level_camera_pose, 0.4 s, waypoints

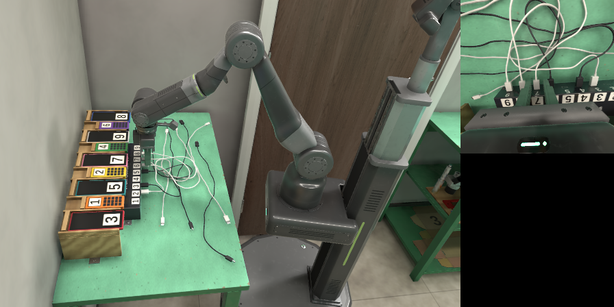R -195 840 1026, 0 100 0, 18 0 -98, 24. Camera 895, 7 61 79, 99 -11 0
R451710506500600500518500402024

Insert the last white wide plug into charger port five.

R470706494500600500558500418024
